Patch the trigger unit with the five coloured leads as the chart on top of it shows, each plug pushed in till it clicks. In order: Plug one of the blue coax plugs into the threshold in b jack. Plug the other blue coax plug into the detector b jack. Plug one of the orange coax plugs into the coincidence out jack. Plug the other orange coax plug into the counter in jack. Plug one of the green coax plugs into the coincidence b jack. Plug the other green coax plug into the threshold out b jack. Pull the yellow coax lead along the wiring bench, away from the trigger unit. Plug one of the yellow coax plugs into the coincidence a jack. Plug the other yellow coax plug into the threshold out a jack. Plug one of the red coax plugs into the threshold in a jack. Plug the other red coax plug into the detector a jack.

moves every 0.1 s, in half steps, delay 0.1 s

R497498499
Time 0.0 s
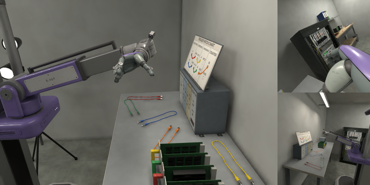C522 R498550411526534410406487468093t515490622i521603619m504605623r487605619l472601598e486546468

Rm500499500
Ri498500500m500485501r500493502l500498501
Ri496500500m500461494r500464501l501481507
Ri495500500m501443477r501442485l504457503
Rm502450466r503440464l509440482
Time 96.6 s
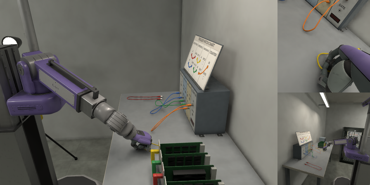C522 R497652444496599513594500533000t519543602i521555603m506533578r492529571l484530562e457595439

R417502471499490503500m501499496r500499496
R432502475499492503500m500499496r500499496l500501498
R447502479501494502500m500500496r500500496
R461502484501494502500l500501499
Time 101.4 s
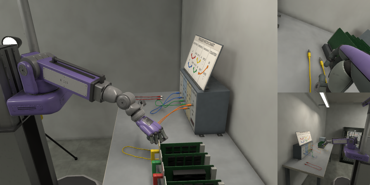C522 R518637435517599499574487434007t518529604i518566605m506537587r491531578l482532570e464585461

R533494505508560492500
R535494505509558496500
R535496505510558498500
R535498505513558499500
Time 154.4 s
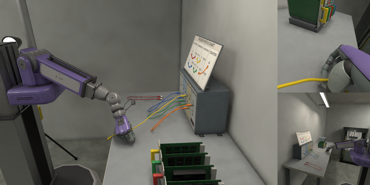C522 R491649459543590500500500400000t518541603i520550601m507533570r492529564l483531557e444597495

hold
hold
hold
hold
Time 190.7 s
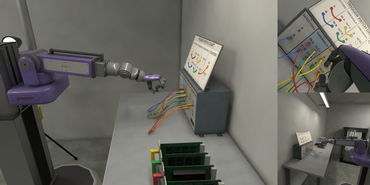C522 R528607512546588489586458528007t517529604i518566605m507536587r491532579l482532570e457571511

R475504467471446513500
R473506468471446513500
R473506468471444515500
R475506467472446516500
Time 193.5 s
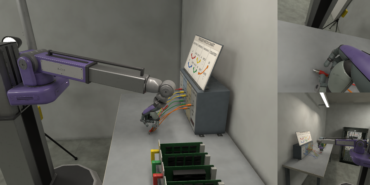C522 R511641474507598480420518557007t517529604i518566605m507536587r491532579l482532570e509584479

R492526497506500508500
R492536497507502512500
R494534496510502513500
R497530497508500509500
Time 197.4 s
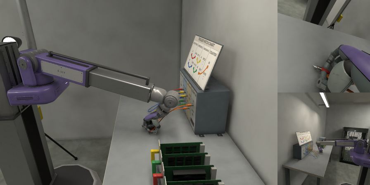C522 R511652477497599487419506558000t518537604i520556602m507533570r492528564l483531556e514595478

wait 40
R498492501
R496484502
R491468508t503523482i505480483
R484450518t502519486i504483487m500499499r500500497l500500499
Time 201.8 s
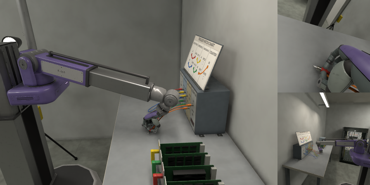C522 R511650477497599487419505558000t518537605i520556603m507533570r492528564l483531556e514594478

R477426523498506496500t502515490i503486491m500499498
R474412526499514492500t501512492i502488493
R479416533502530484500m500501500r500500499l501500501
R487428541503544477500t501515489i503486490m500501501
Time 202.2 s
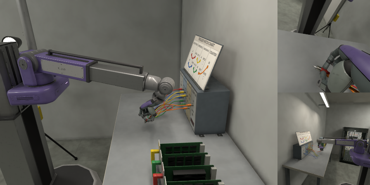C522 R507635482501599486423509564000t518537605i520556603m507532568r492528563l483531555e508582481

R497446543505554472500t502518487i503484488r500501500l501500502
R502460540508556473500t502520485i503482486
R506470539510558474500t503523483i505480484
R510478537513558475500t503524480i505479481
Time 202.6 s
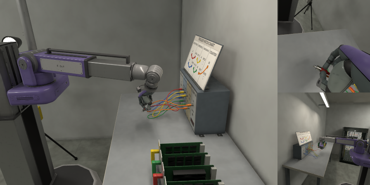C522 R507624491514598487455518587000t518537605i519556603m507533570r492529564l483531556e494569483

R512482538516558476500t503525479i505478480
R512482538516558478500
R514484537519558479500
R514486537519558479500
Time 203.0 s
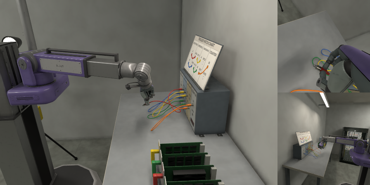C522 R510620499524596489497512599000t519537605i520555603m507533570r492529564l483531556e480566485

R516488537522558480500
R517488539522558480500
R516490537522556481500
R516490537523558483500
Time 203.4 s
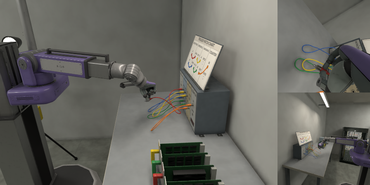C522 R514617507533594491537496593000t519537605i520555603m507533570r492529564l483531556e468568491

R518492536526558484500
R519492538526556484500
R519492538527556486500
R519490538526556489500
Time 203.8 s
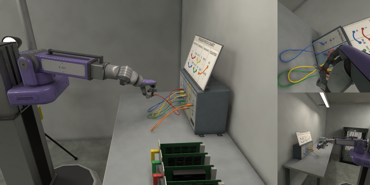C522 R518615515539592494569476568000t519538605i520555603m507533570r492529564l483531556e458572501

R519492540528558488500
R520494537526556489500
R519494533525552491500
R518494531523548492500
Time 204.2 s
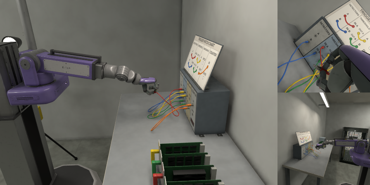C522 R522614523542590495587461530000t519538605i520555603m507533570r492529564l483531556e453575515

R516494532523544492500
R515494530523542492500
R515492529522540495500
R515492529522542495500
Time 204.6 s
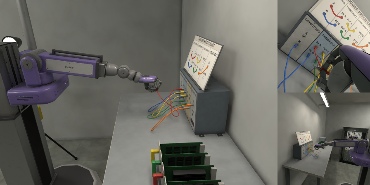C522 R525613529545589496589455496000t519538605i520555603m507533570r492529564l483531556e453576527

R518492531524546494500
R521492532527550492500
R521490534529554492500
R522492536530556494500
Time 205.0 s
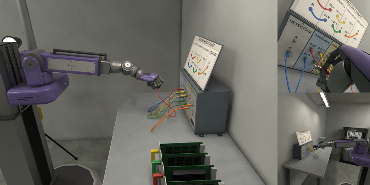C522 R529612536547588497580456459000t519538605i520555603m507533570r492529564l483531556e457576540

R523494538531556495500
R525496537531556495500
R527496536529556496500
R527498536529554496500
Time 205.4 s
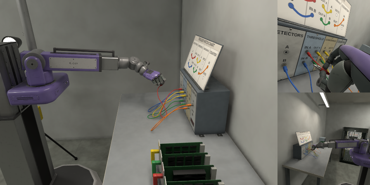C522 R534611544549587497555467423000t519538605i520555603m507533570r492529564l483531556e466574557

R529502537531554495500
R533506536531554497500
R539514533531556497500
R545524528528550499500
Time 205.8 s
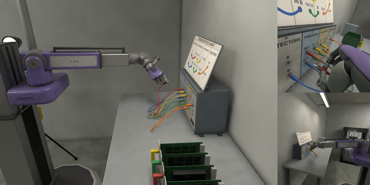C522 R541612552550587496519485403000t519538605i520555603m507533570r492529564l483531556e482572570

R555538522523538499500
R556542513516526497500
R547538503
R530524500t502524480i505479481
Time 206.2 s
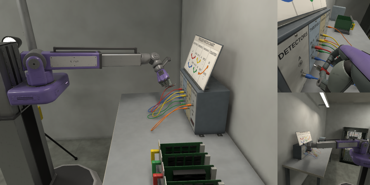C522 R552620557550586496494499400000t519538605i520555603m507533570r492529564l483531556e500575578

R514508498t502520485i504482486m500500499r499500498l500500499
Rt501516489i503486489m500499498r499499497
R497496497t500513492i502488492m500499499
Rr500500499l501500501
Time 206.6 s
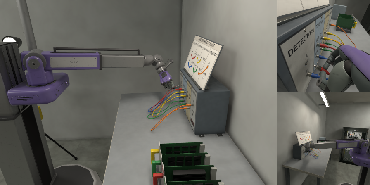C522 R555622557550586496494499400000t519537605i519556603m507532569r492528563l483531555e505578579

Ri502488492m500500501
hold
hold
hold
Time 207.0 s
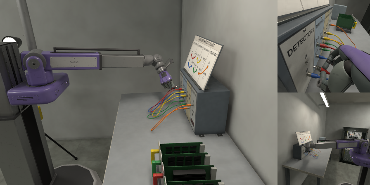C522 R555622557550586496494499400000t517537605i520556604m507532569r492528563l483531555e505578578

R506492498500504500500
R514488496500506500500
R516490497
R514496496
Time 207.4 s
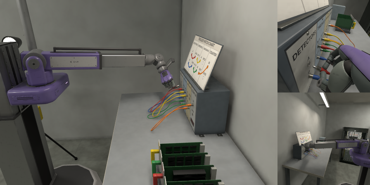C522 R557621557550587495492499400000t517537605i520556604m507532569r492528563l483531555e507577579

R512498497
R510496498
R506496498
hold
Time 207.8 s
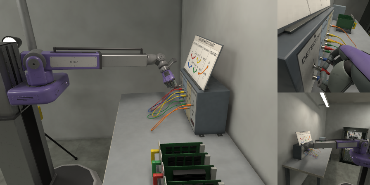C522 R560621557550587495491499400000t517537605i520556604m507532569r492528563l483531555e510577579

Rt503516489i503486490m500501501r500501500l500500502
Rt503518487i503484488
hold
Rt503515490i503487491m500500499r499500498l501500500
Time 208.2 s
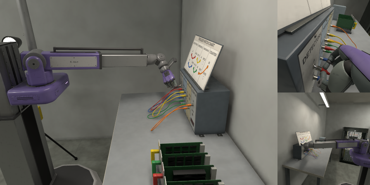C522 R560621557550586495492499400000t517537605i519556604m507533570r492529564l483531556e510577579

R500494500t503517488i503485489r499500499l501500500
R502488499t504520486i504483487
R503484501t504522484i505481485r500500499
R505482502t505524481i505480482
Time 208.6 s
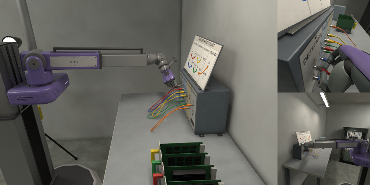C522 R560620557550587495491499400000t517537605i519556603m507532569r492529564l483531556e510576579

R507484501t506526478i506478480l501500501
R511488500
R510492498
Rt506526479
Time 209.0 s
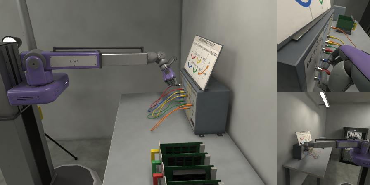C522 R561618558550587495491499400000t516537605i519555603m507532569r492529564l483531556e511574580

hold
hold
hold
hold
R508498494
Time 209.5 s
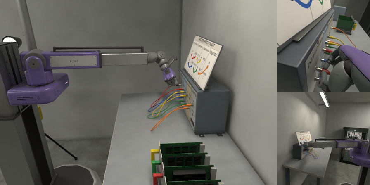C522 R561618558550587495492499400000t516537605i519555604m507532569r492529564l483531556e511574580

R511496495
R513496494
R515498495
R517500495
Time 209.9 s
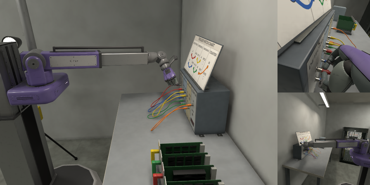C522 R562617557550586495492499400000t515538605i519556604m507532569r492529564l483531556e512574580

R515498495
R514498496t507525479
R514500496
hold
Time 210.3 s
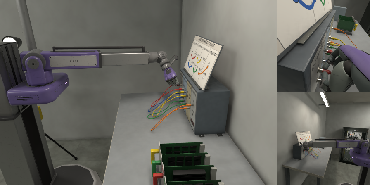C522 R563617557550586495491499400000t513538605i519556604m507532569r492529564l483531556e513574580

hold
R506498498t504514491i503487491
R499498498t500499500i500499500r500500501l500500501
R498498496i500501500r500500501l501500500
R497496497r500500499l501500500
R491486500t500499499i500501500r500500499l500500499
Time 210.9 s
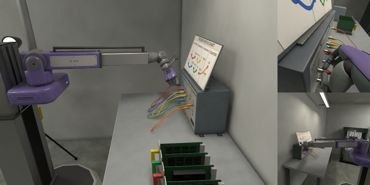C522 R563617557550586495492499400000t513537605i519556604m507532569r492529564l483531556e513573580

R480472500t500499499i500502500
R461454500t500495501i499505501m500500501r500500501l500500501
R444442501t502492500i499508501m500500503r499501507l500500506
R419434498501496497500t503494501i499507501m500501511r499500506l500500510
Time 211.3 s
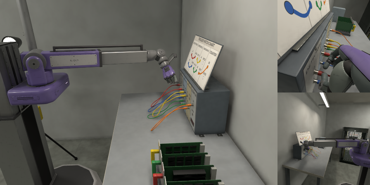C522 R559612557550586495491499400000t513535605i519559605m507532569r492529564l483531556e509569580

R399430498502494495500t503498499m499503513r500499506l500500506
R387432495501492493500t502500499m499503512r500501507l500501508
R387436495501492493500r500502505
R395446495499494494500m500501503r499502504l500501506
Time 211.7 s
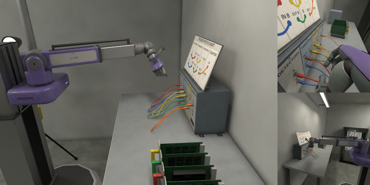C522 R540598557553585498495500400006t516529604i518566606m506534583r492529573l482531565e487558577

R407454497499494494500t501500500m500501502l500501502
R431466497r500501501l500501502
R451476497499496498500
R475488498499498498500
